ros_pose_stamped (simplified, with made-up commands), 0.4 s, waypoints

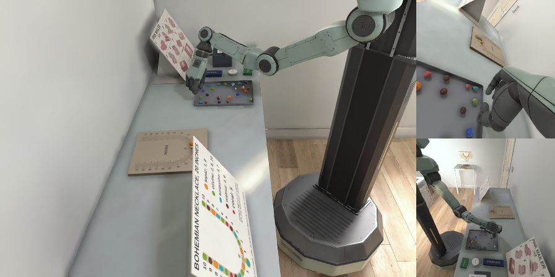R 333 -625 49, 5 -12 -99, 91 40 0, 11, tips 22 35 129, 23 78 131, 8 52 90, -13 48 80. Base. Camera 1071 451 859, -44 -62 -65, -77 63 -8
pose: {position: {x: 0.3332, y: -0.6254, z: 0.0493}, orientation: {x: 0.544, y: 0.836, z: -0.038, w: 0.056}}
gripper: {position: 0.0114}
thumb: {thumb_x: 0.0218, thumb_y: 0.0347, thumb_z: 0.1291}
index: {index_x: 0.0234, index_y: 0.0782, index_z: 0.1306}
middle: {middle_x: 0.0081, middle_y: 0.0523, middle_z: 0.0896}
ring: {ring_x: -0.0135, ring_y: 0.0485, ring_z: 0.0796}
base: {forward: 0.0000, left: 0.0000, turn_left: 0.000}

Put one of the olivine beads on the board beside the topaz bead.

pose: {position: {x: 0.3310, y: -0.6207, z: 0.0181}, orientation: {x: 0.545, y: 0.836, z: -0.038, w: 0.058}}
index: {index_x: 0.0234, index_y: 0.0776, index_z: 0.1306}
middle: {middle_x: 0.0081, middle_y: 0.0524, middle_z: 0.0897}
ring: {ring_x: -0.0135, ring_y: 0.0487, ring_z: 0.0790}
base: {forward: 0.0003, left: 0.0000, turn_left: 0.000}
